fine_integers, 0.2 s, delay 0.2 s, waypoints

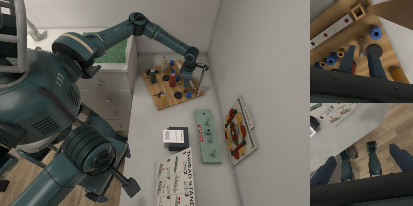R 399 -99 374, 0 0 -100, 0 -100 0, 110. L 423 538 89, 0 0 -100, 0 -100 0, 28. Base. Camera 553 -143 858, -26 51 -82, 91 41 -4
39884,-9860,37374,-31411,-3,5,11000,42264,53826,8949,-31397,-57,22,2819,0,0,0

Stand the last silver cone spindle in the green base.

39861,-9857,37400,-31411,0,7,11000,42216,53738,7613,-31432,-73,3,2819,4,24,0
